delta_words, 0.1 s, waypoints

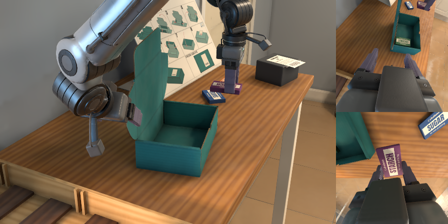R 183 488 1193, 0 100 0, 29 0 96, 53. L -104 418 845, 20 61 76, 97 0 -26, 76. Base. Camera 1457, 0 43 90, 100 0 0

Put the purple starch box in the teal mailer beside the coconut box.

R left 41 near 29 cw 2 close 4 L right 0 tipaway 0 B500499500
